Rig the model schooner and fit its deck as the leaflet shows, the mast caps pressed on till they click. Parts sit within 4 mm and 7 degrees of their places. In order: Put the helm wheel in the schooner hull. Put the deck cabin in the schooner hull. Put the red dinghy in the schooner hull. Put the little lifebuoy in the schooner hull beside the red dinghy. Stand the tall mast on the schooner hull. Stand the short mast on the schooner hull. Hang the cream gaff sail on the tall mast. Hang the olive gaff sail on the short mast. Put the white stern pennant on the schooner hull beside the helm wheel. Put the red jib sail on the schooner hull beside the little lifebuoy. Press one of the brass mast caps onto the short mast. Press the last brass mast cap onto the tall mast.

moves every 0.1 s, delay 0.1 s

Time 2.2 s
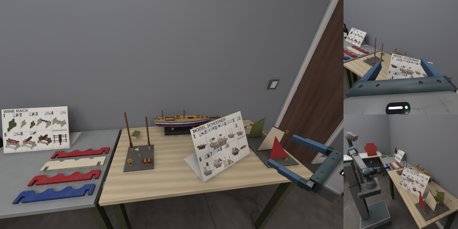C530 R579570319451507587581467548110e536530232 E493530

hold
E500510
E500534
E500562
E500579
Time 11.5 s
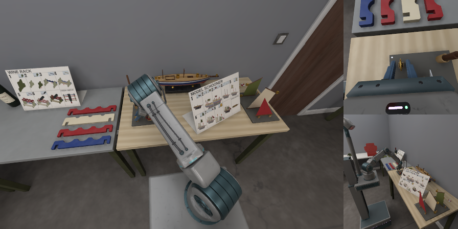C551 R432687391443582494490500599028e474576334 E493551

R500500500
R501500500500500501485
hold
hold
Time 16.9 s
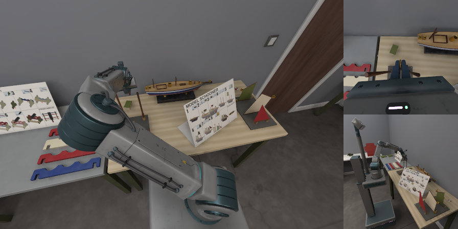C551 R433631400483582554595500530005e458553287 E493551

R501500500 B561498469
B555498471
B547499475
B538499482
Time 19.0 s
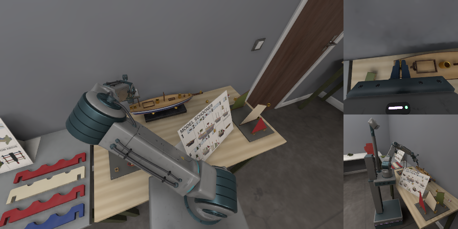C551 R433650400483582554596500530005e456558292 E493551

R499502500
hold
hold
hold
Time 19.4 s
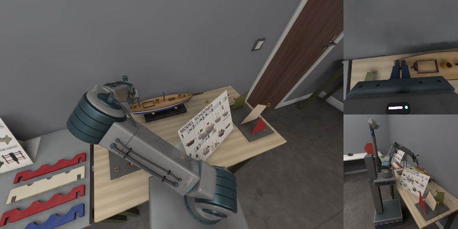C551 R433651400483582554596500530005e456558293 E493551

R503506498
R506513496
R506514497
R503511499
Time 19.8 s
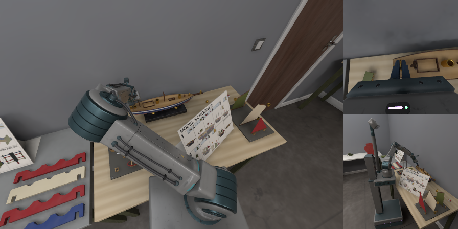C551 R434655399483582554596500530005e457558295 E493551

R501509499
R500509500
R500509500
R499508500
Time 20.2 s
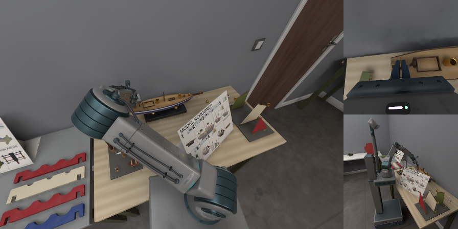C551 R435659399484582554596500529005e457559297 E493551

R499504499
hold
hold
R499501499499500500510
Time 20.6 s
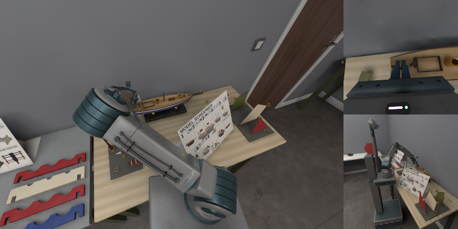C551 R434660399484582555596500529005e457559297 E493551

R499500500500500500507
hold
R500499500
hold
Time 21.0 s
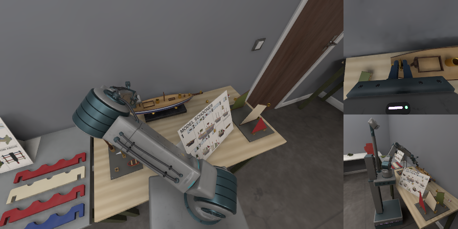C551 R434660399484582555596499529012e456559297 E493551

R501500500
R501500501
hold
hold
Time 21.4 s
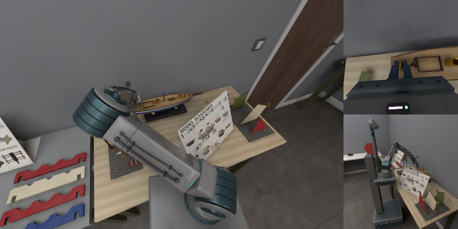C551 R434660399484582555596499529012e457559297 E493551

hold
R501494496
R503488492
R504480487
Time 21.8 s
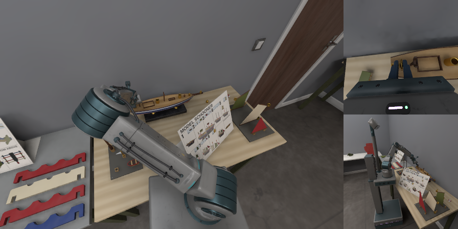C551 R435657397484582555596500529012e457557295 E493551

R505476485
R504473487
R503473492499500500540
R500478497500498498540
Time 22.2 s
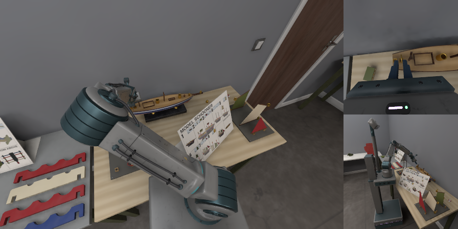C551 R436646392483582554595500530012e459551287 E493551

R497485499500494496540
R494493499501489493540
R493500499501485491540
R492504498501484491529
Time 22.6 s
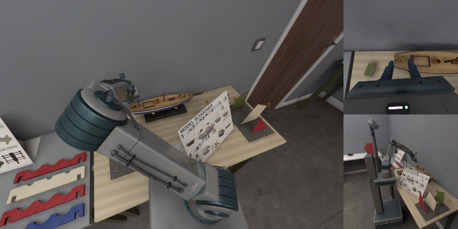C551 R434643392483583553590491544052e460550286 E493551

R492503498501484491500
R492503498502484491500
R492503498502483490500
R493503498501483490500
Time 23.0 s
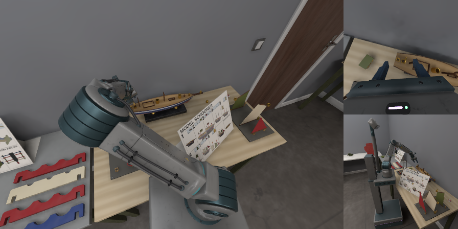C551 R431644391482584551577479561068e460549287 E493551

R493503498501483491500
R493503498502484491500
R493503498502484491500
R493503497502483491500
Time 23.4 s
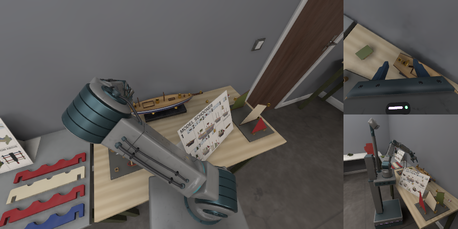C551 R428645390482586548553467578068e461550289 E493551

R493503498501483491500
R494503498501483491500
R493504497502483491500e499502503
R493503498502483492500e500502503
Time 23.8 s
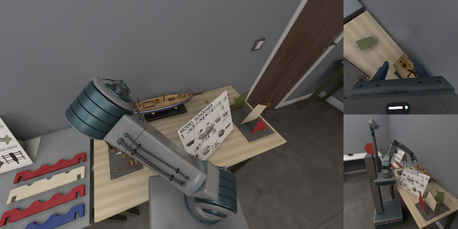C551 R425647389481587546526459588068e462550291 E493551

R493503497501483492500e501501504
R494503498501483492500
R495503498502483491500
R494503498502483492500
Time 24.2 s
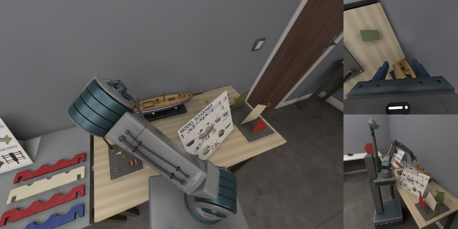C551 R422648388481588543498456590068e462550293 E493551

R494503497502483492500
R494503497502483492500
R494503497502483492500
R494503497501483492500
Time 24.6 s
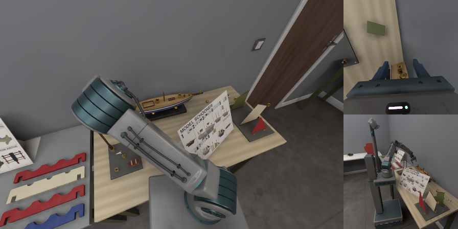C551 R419649387480589541473455585068e463550294 E493551

R494503498501483492500
R494504497502483492500
R495504497502483492500
R495503497502482492500
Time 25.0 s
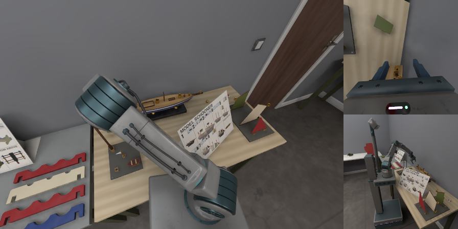C551 R416651385481590538444458572068e463551297 E493551

R495503498502482493500
R494503497501483493500
R494503497501483492500
R495503497502482492500
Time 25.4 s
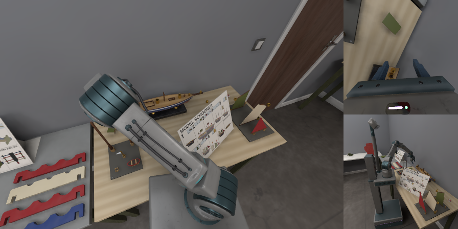C551 R414652385481591536426463556068e464551299 E493551

R495503497502482493500
R495502497502483493500
R495503497501483493500
R495503497501482493500
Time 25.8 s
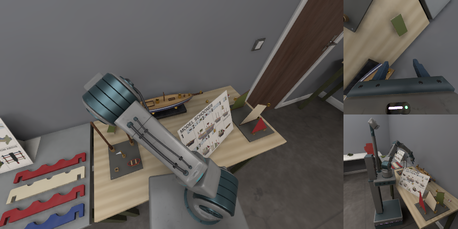C551 R412653383482592534410470533068e464552301 E493551

R495503497501482493500
R495503497502482493500
R495503497502482494500
R496503497501482494500
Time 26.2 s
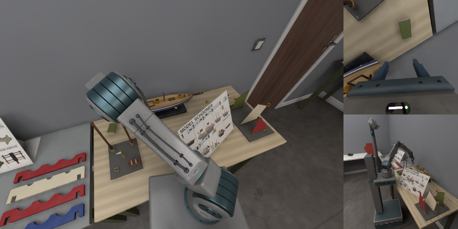C551 R410654382483593532402480506068e465553303 E493551

R496503498501482493500
R496503497501482493500
R495503496502482494500
R496503497502483494500
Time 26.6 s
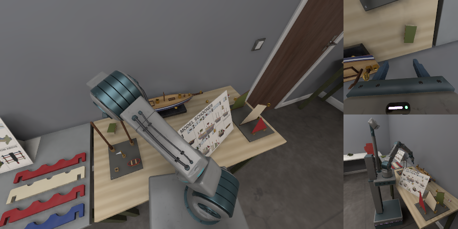C551 R407656380483594529403490476068e466554306 E493551

R496503497501482494500
R496503498501482494500
R496503497501482494500
R496503497501482494500
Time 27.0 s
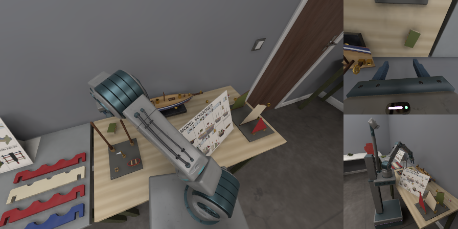C551 R406657380484595527411498454068e466555308 E493551

R496502497501482494500
R497503497501482494500
R497503498502482494500
R496503497501482494500
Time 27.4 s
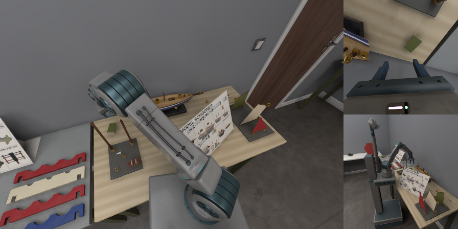C551 R404658378486596525430508429068e466557311 E493551

R496502497501482494500
R496503497501482495500
R497503498501482495500
R497502497501481494500
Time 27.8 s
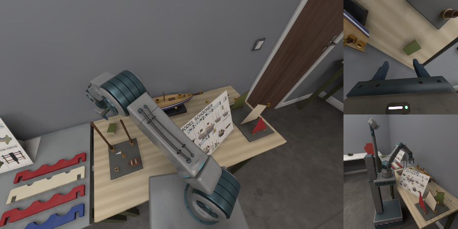C551 R402659377487596523452514413068e467558313 E493551

R497502497501481494500
R497503497501482495500
R497503498500482495500
R497502498500482495500
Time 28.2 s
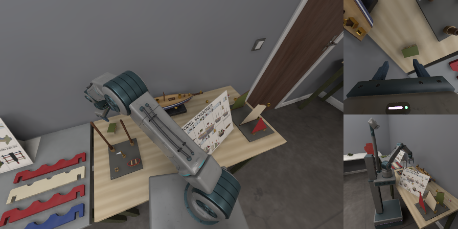C551 R401660376488597522476518405068e467559314 E493551

R496502497501482495500
R497502497501481495500
R497502497501481495500
R498503498500482495500
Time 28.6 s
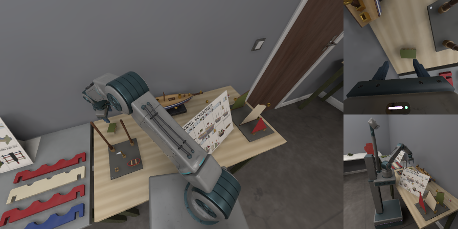C551 R399661375490597520508521402068e467562317 E493551

R497503497500482495500
R497502498500482495500
R497502498501481495500
R498502497501481496500
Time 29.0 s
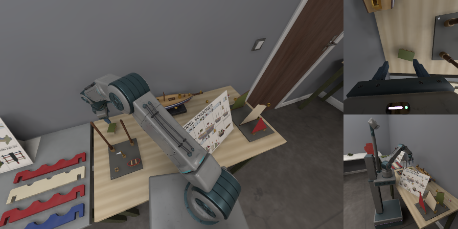C551 R398662374492598518532520407068e467564319 E493551

R498502497500482496500
R498502498500482495500
R498502498500481495500
R497502498500481496500
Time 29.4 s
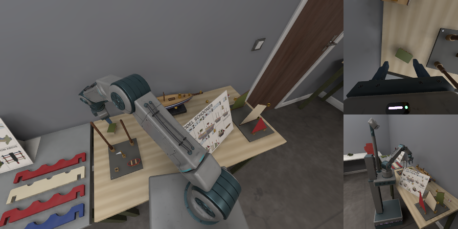C551 R397663373494598517561517423068e468566321 E493551

R498502498500483496500
R499501498500490497500
hold
R500500500
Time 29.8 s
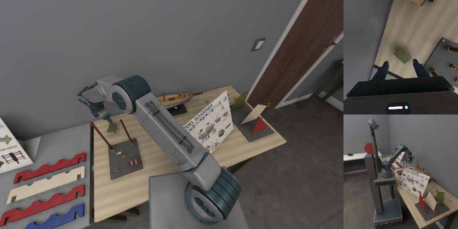C551 R397663372495599516573515433068e467567322 E493551

R500500500
R500500500500499500500
R499500499500492499500
R498501498500485497500
R498502498499482495500
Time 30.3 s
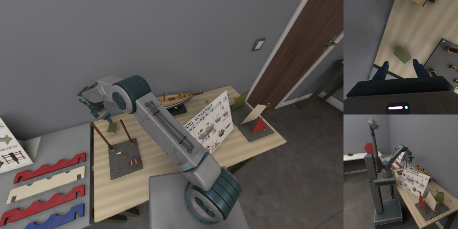C551 R396664372495599516578514439068e467568323 E493551

R498502499499481495500
R498502499500481496500
R499502498500482496500
R498501497500482496500
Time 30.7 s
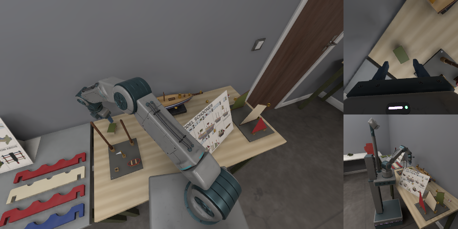C551 R395664371497599515591509460068e467570324 E493551

R498501498499482496500
R498502498499482496500
R499502499499483497500
R499501499500486497500
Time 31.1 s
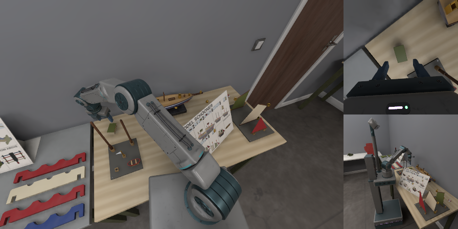C551 R394665371499599514599503486068e467573325 E493551

R499502499500490498500
R499513499500495499500
R500524500
R501528500
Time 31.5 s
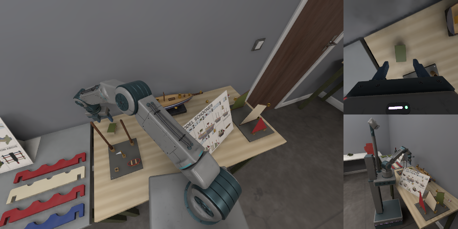C551 R394669370500599513600500502068e466577326 E493551

R501524500
R501517500
R500510500
hold
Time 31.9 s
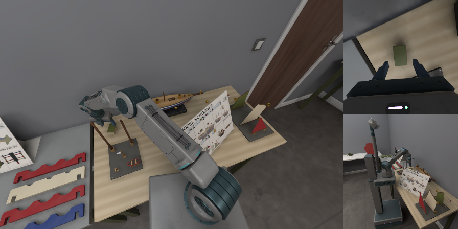C551 R394678370500599513600500502068e464581327 E493551

hold
hold
R500500500
R500501500
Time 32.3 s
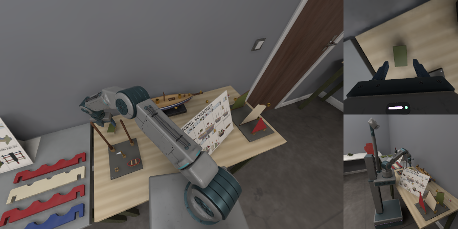C551 R394679370500599513600500502068e464581327 E493551

R500507502
R500513504
R499518504499500500500
R500520504499501500500
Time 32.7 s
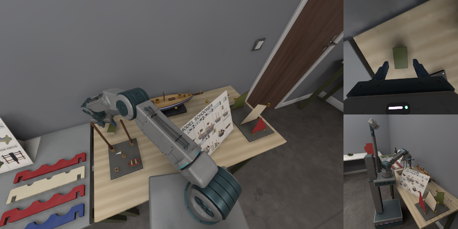C551 R394683371500599513600500502068e464583328 E493551

R500520504
R500519503
R500515502
R500511501
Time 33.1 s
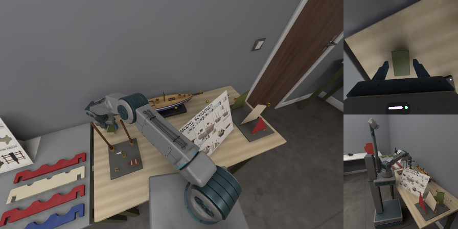C551 R394692373500599512600500500068e462592329 E493551

R500506501
hold
hold
R501499500500500501485
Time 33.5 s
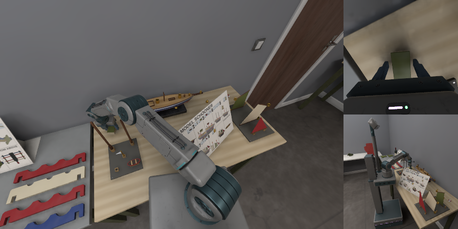C551 R394693373500599512600500500068e462593329 E493551

hold
R500499500
hold
R500500499500500500460
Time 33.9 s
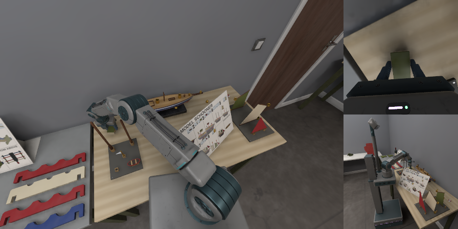C551 R394693373499599512600501500053e462592329 E493551

R500500500500500500460
R500500500500500500490
R500500500500500500490
R500499500500500500490
R500496500
R500492500
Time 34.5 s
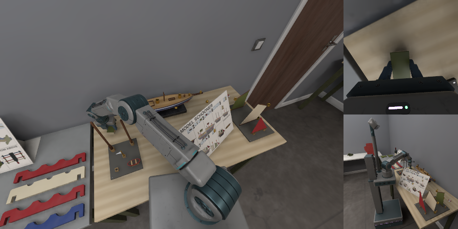C551 R394693373499599512600501500045e462592329 E493551

R501487500
R501483500
R500483500
R500486500
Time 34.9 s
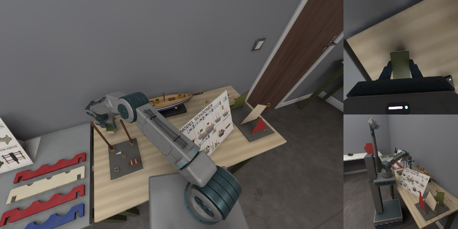C551 R394688373499599513600501501045e463589329 E493551

R500492500
hold
hold
R501500501
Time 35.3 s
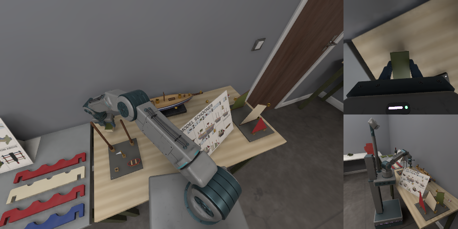C551 R394684373499599512600501501045e464587329 E493551

R502499501
R503491502500502500500
R506482504500505500500
R510469508500509500500
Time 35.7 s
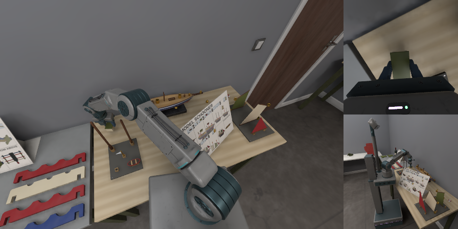C551 R395681374499599513600501497045e465584329 E493551

R514459511500513499500
R516452512500515499500
R517450512501517500500
R519449513501518500500
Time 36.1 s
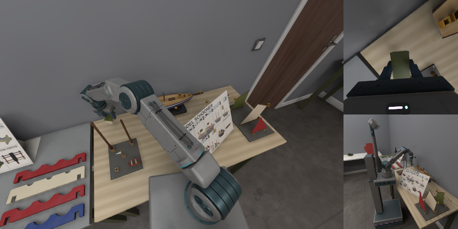C551 R401664378502599513598500479045e468576328 E493551

R520451513500518500500
R524454516500518500500
R529458519500519499500
R535463522500519499500
